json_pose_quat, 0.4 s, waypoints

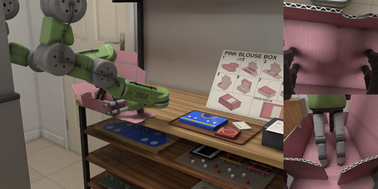R 471 -40 814, 5 94 -33, 100 -5 0, 126, tips 18 -97 129, 18 100 130, -18 92 136, -18 -91 137. L 469 37 795, 1 0 -100, -6 100 0, 126, tips 18 75 147, 18 -73 147, -18 -73 147, -18 74 146. Base. Camera -516 -1045 1266, 72 64 -28, 66 -75 -1
{"right": {"position": [0.471, -0.040, 0.814], "rotation": [0.399, -0.590, -0.561, -0.422], "gripper": 0.126, "thumb": [0.018, -0.097, 0.129], "index": [0.018, 0.100, 0.130], "middle": [-0.018, 0.092, 0.136], "ring": [-0.018, -0.091, 0.137]}, "left": {"position": [0.469, 0.037, 0.795], "rotation": [0.005, -0.028, 1.000, -0.001], "gripper": 0.126, "thumb": [0.018, 0.075, 0.147], "index": [0.018, -0.073, 0.147], "middle": [-0.018, -0.073, 0.147], "ring": [-0.018, 0.074, 0.146]}, "base": [0.000, 0.000, 0.000]}

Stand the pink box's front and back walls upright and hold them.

{"right": {"position": [0.472, -0.034, 0.813], "rotation": [0.403, -0.586, -0.566, -0.417], "thumb": [0.018, -0.097, 0.130], "index": [0.018, 0.095, 0.134], "ring": [-0.018, -0.090, 0.137]}, "left": {"position": [0.465, 0.037, 0.780], "rotation": [0.002, -0.023, 1.000, 0.000], "gripper": 0.117, "thumb": [0.018, 0.064, 0.150], "index": [0.018, -0.063, 0.150], "middle": [-0.018, -0.071, 0.148], "ring": [-0.018, 0.070, 0.148]}}
